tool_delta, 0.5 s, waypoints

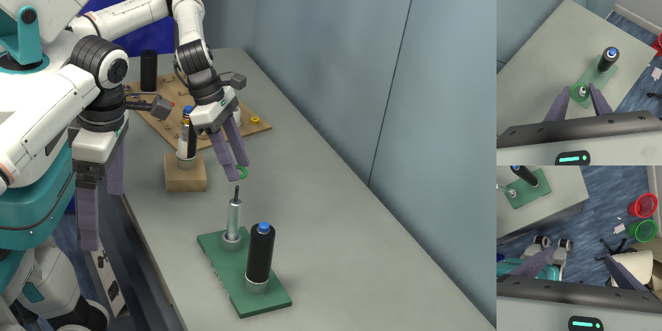R -156 713 882, 0 100 0, -12 0 -99, 128. L 62 879 1274, 42 89 -15, -35 0 -94, 48. Base. Camera 1864, 5 56 82, 100 -10 0

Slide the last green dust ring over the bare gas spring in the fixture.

R500499500 L459510603499501500492 B500500500
